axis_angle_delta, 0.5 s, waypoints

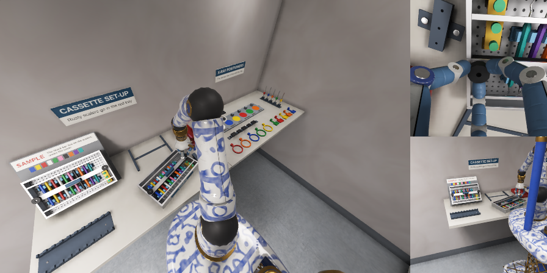R 478 -129 64, 0 0 -100, 18 98 0, 21, tips 0 -19 145, 17 9 146, -15 9 146. Base. Camera 2 100 733, 55 -45 -71, -64 -77 0

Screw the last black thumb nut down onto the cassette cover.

position: 0.0 -0.3 -0.1; rotation: 0.00 -0.01 -1.00 66.1; gripper: 0.7; thumb: 0.0 1.5 -0.7; index: -2.2 -0.9 -1.2; middle: 1.8 -1.4 -1.1
base: 0.0 0.0 0.0
